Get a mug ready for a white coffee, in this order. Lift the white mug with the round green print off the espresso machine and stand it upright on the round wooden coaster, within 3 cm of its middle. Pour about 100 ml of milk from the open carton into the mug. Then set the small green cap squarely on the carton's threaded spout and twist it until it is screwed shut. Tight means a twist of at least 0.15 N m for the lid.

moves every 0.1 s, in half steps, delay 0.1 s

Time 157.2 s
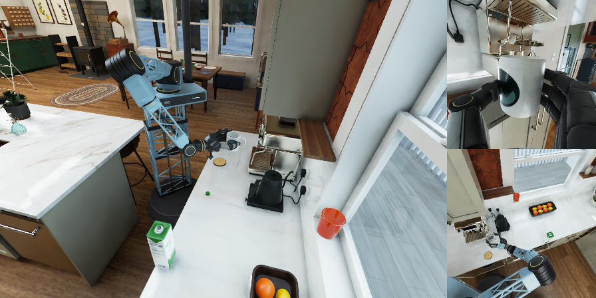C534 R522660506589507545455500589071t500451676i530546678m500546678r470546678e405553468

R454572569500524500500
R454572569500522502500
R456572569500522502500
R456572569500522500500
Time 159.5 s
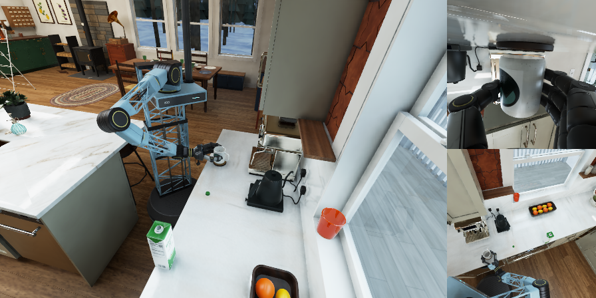C534 R504705534599507512488500599071t500451676i530546678m500546678r470546678e374618473

R500510500
R500510502
R500508502
R500508502502502500500
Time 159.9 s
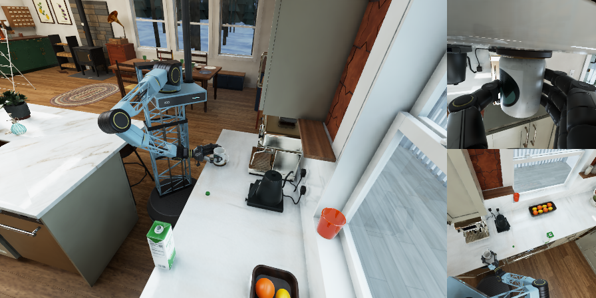C534 R504708535599507512488500599071t500451676i530546678m500546678r470546678e374620473

R500498500500500500500
hold
R500498500500500500500
hold
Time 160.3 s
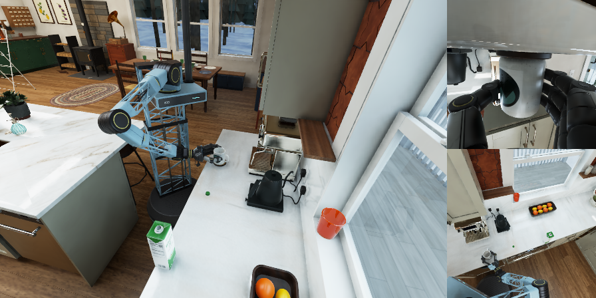C534 R504708534599507512488500599071t500451676i530545678m500546678r470546678e374620473

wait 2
R500500500t500522496i500487498m500488499r500488499
Rt500509499i500495500m500495500r500495500
R500500500t500499500i500501500m500501500r500501500
hold
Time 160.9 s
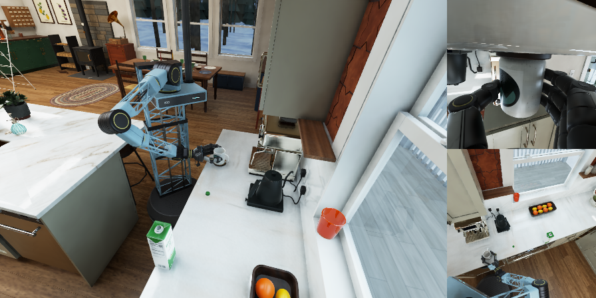C534 R504708535599507512488500599075t500449676i530547678m500547678r470548678e374620473

Rm500501500r500501500
Rt500499500i500501500
Rt500498500i500502500m500502500r500502500
Rt500494500i500507500m500506500r500506500
Rt500490500i500509500m500509500r500509500
Rt500489500i500511500m500511500r500511500
Rt500490500i500510500m500511500r500511500
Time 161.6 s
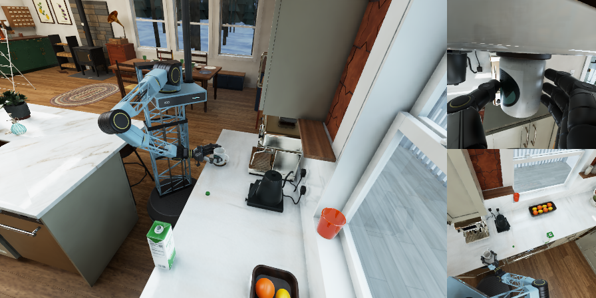C534 R504708535599507512488500599092t500441676i530556678m500556678r470556678e374620473

Rr500507500
hold
hold
hold
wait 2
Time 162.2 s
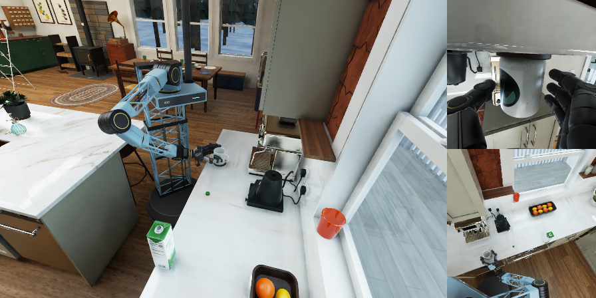C534 R504708535599507512488500599106t500435676i530563678m500563678r470563678e374620473

R500502500
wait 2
R498498500
R492492500
R484482500496500500500
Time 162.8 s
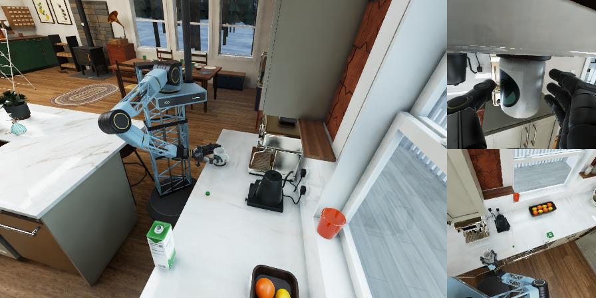C534 R504708535599507512488500599106t500435676i530563678m500563678r470563678e374620473

R474466497494500500500
R464452495492500500500
R458446495490500500500
R456444495488500500500
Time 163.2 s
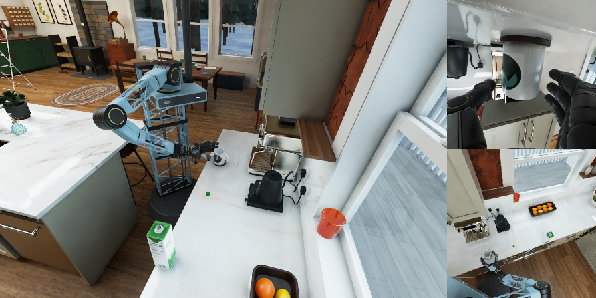C534 R497700534599508511489505599106t500435676i530563678m500563678r470563678e367609473

R458448487486500498500
R459454477482500498500
R461462461474500499500
R463470447468498501500
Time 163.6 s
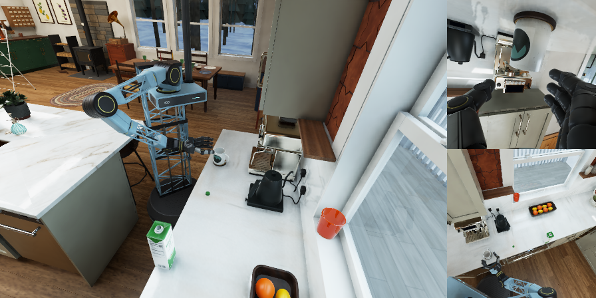C534 R488689530599509509489517598106t500435676i530563678m500563678r470563678e359593475

R464474439464498501500
R464476433462498499500
R464476433462498499500
R464478433462500501500
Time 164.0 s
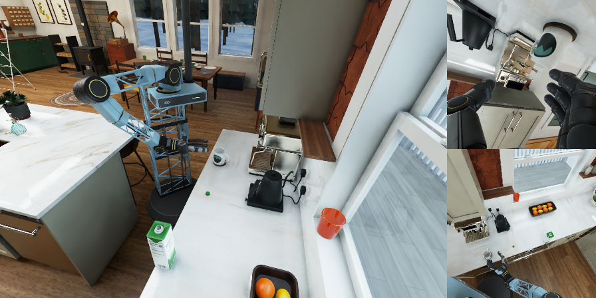C534 R481684518599512508487540591106t500435676i530563678m500563678r470563678e356581477

R466478433462500501500
R464476435462500499500
R464476435462500499500
R464478433462500501500
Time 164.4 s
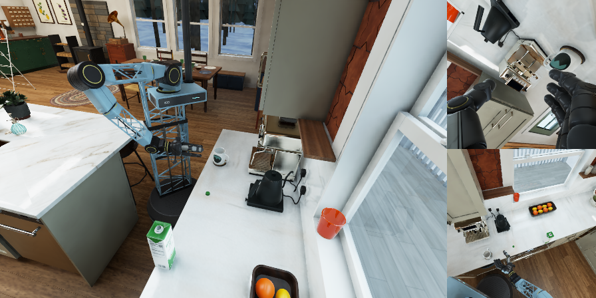C534 R472679502599515505487567573106t500435676i530563678m500563678r470563678e351565482

R466478433464500501500
R466478433464500501500
R464480431462498501500
R464484427462498503500
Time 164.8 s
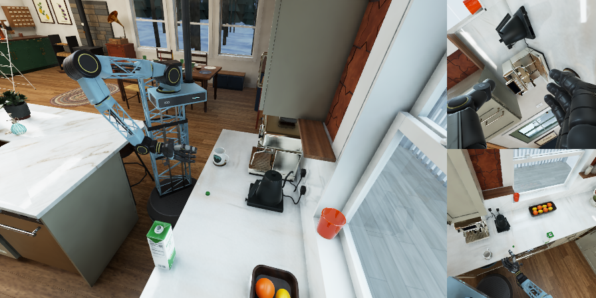C534 R465674489599517502485583554106t500435676i530563678m500563678r470563678e349558486

R464490423462498503500
R464494421462496503500
R464496419464496505500
R466496419464496505500
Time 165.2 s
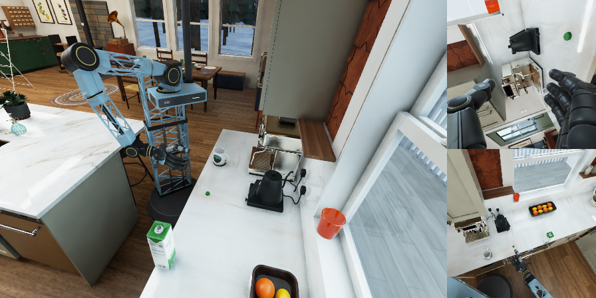C534 R457672472598519499482594527106t500435676i530563678m500563678r470563678e347552489

R466496419462496505500
R466496419462498505500
R464496419464498505500
R464496419464496505500
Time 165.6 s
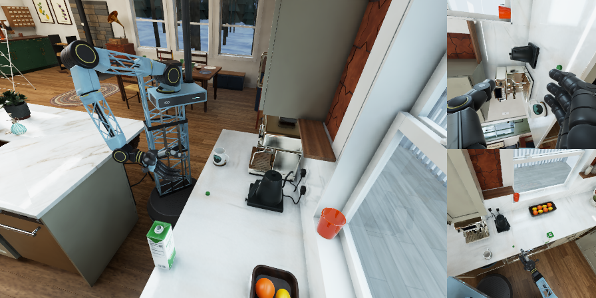C534 R450671454597522497478597499106t500435676i530563678m500563678r470563678e347551489

R466496419462496505500
R466496419462498505500
R464494419464498505500
R464494419464496505500
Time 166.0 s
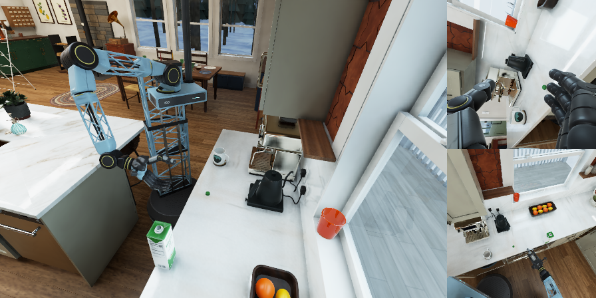C534 R441670434597525493474591468106t500435676i530563678m500563678r470563678e346553489

R466498419464496505500
R468500419464496505500
R468502417462496507500
R470506415462496509500
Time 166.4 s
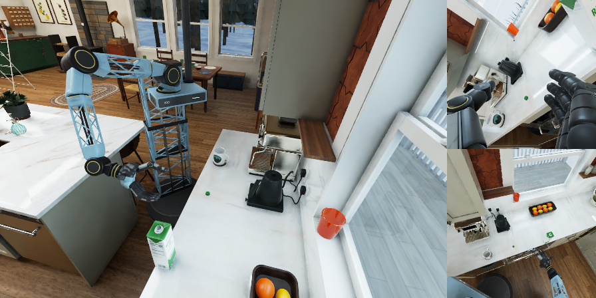C534 R434670418596526490473580446106t500435676i530563678m500563678r470563678e346557488

R472508411464496509500
R472510411464494509500
R472510413464494509500
R472510413464494509500
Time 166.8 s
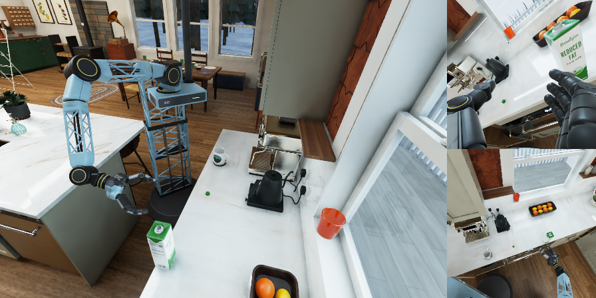C534 R427672397595529487472557422106t500435676i530563678m500563678r470563678e349568483

R472510413464494509500
R472510411464496509500
R476510415464496509500
R484510422464494509500
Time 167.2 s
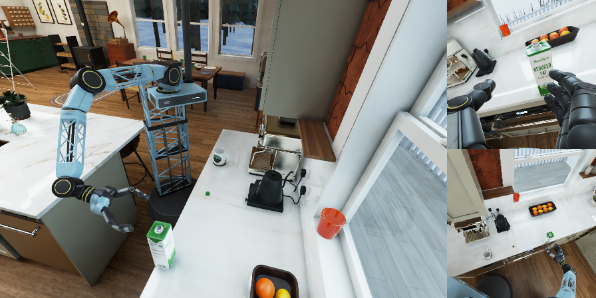C534 R421674380594531485474535410106t500435676i530563678m500563678r470563678e353578479

R502514438466494509500
R521516455468494509500
R527512475476496507500
R524508491484498506500
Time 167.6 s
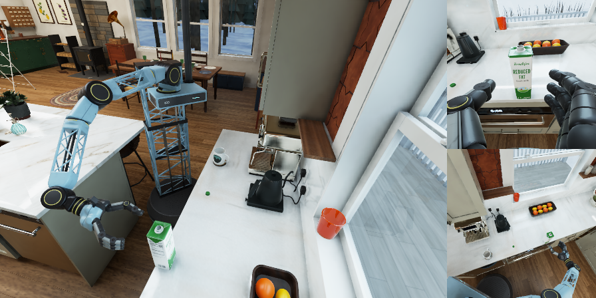C534 R422677365592533482479506403106t500435676i530563678m500563678r470563678e361591474

R514504496
R506500500496502500500
R502500500
hold
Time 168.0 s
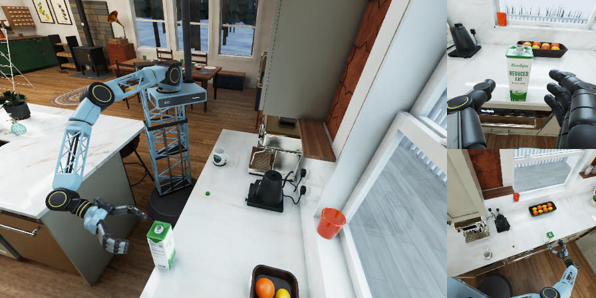C534 R424678364592534480479500402106t500435676i530563678m500563678r470563678e361590474

Rt500504500m500499500
R506504500t500505500i500496500m500496500r500496500
R514510500m500495500
R530520499500498502500t500502500r500496500
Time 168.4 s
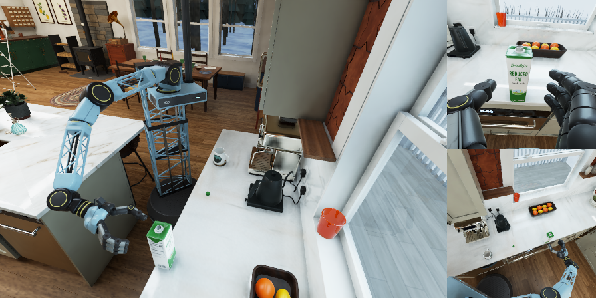C534 R425678364592534480478500402102t500437676i530562678m500562678r470563678e361590474

R544528495t500504500i500499500m500499500r500499500
R556532494502498500500t500497500
R558532492t500500499i500499500m500499500r500499500
R558528490t500506500i500496500m500495500r500496500
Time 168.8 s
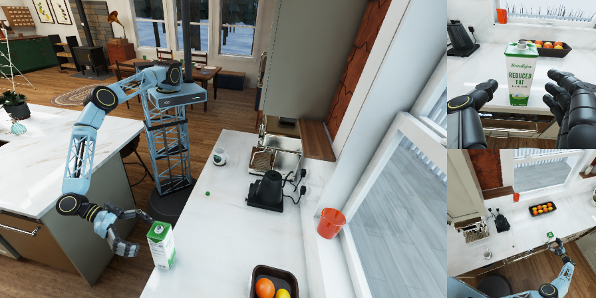C534 R433684363592534481480501402096t500440676i530559678m500559678r470559678e367595472

R556526490t500501500i500500499m500499500r500500499
R550522489t500502500i500497500m500497500r500498500
R542520493t500502500i500495500m500495500r500495500
R530510495
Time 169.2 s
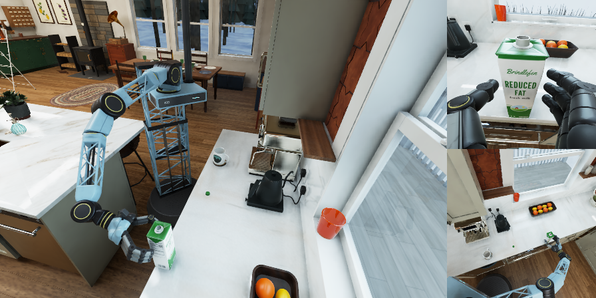C534 R446690361592534482480501402092t500441676i530557678m500556678r470557678e376602469

R518506496t500503500i500496500r500495500
R508502498t500503500i500498500
Rm500498500
Rt500509500i500495500m500494500r500495500
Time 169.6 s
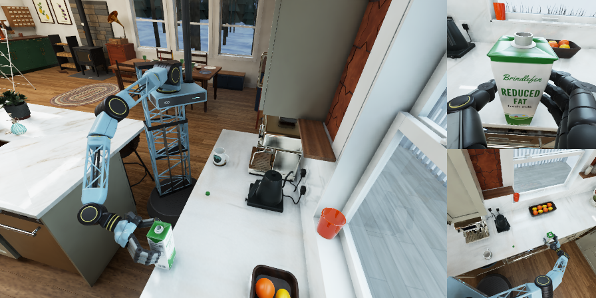C534 R450692360592534481480501402085t500444676i530552678m500552678r470552678e378603469

R502500500t500502500i500499500m500499500r500499500
R502500500i500499500m500499500r500499500
Rt500501500i500497500m500497500r500497500
Rt500505500i500495500m500495500r500495500
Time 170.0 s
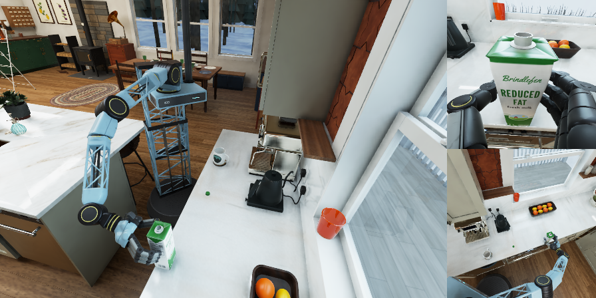C534 R450692360592534481480501402078t500448676i530550678m500549678r470550678e378603469

Ri500495500m500495500r500495500
Rt500505500i500495500m500495500r500495500
Rt500505500i500495500m500495500r500495500
Rt500501500i500495500m500495500r500495500
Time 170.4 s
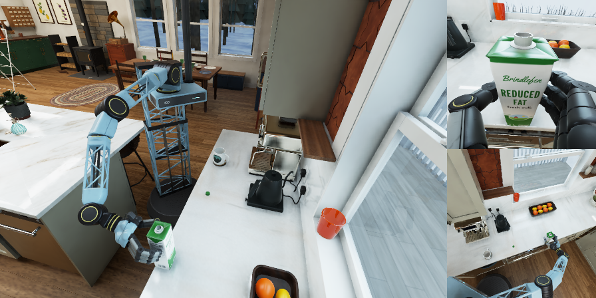C534 R450692360592534481480501402068t500452676i530544678m500543678r470544678e378603469

Rt500499500i500495500m500495500r500495500
Rt500499500i500495500m500500499r500499500
Rt500503500i500499500m500499500r500499500
Rt500514498i500496499m500494499r500495499
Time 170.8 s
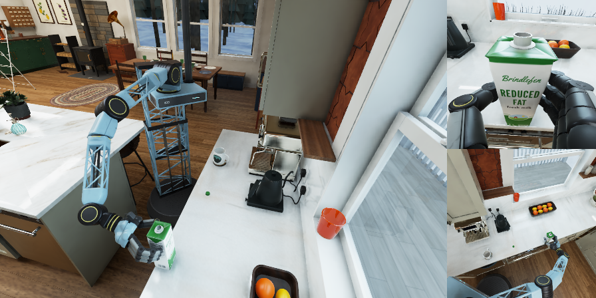C534 R450692360592534481480501402067t500451676i530540678m500541678r470541678e378603469

Rt500523496i500491498m500489498r500489498
Rt500526494i500487497m500486497r500487497
hold
Rt500525494i500486497m500485497r500485497
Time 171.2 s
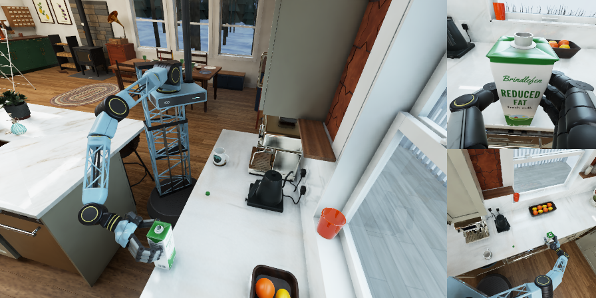C534 R450692360592534481480501402063t500455676i530540678m500540678r470541678e378603469

hold
hold
R498492500
R498484500
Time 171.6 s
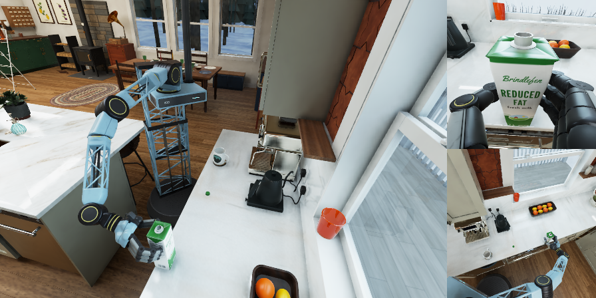C534 R450692360592534481480501402062t500455676i530540678m500540678r470540678e378603469

R500470500
R500462502
R498462502
R498474502
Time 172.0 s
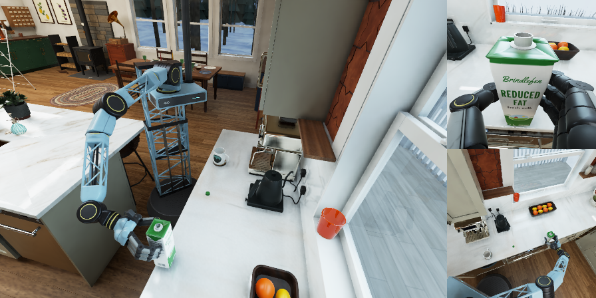C534 R450686360592534481480501402062t500455676i530540678m500540678r470540678e375597469

R498484500
hold
hold
hold
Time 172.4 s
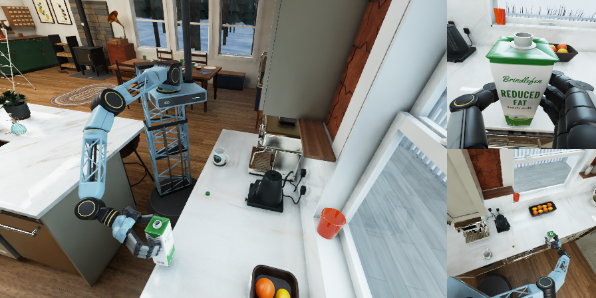C534 R450684360592534481480501402062t500455676i530540678m500540678r470540678e375596469

hold
hold
hold
hold
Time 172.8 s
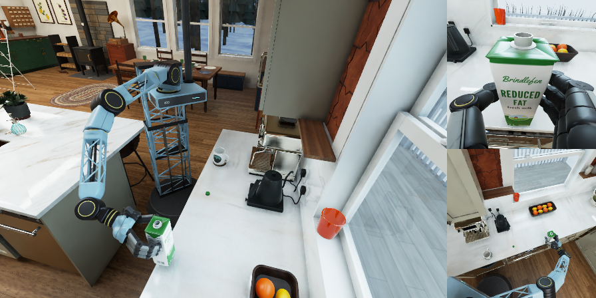C534 R450684360592534481480501402062t500455676i530540678m500540678r470540678e375596469

hold
hold
hold
R502492512500498500500
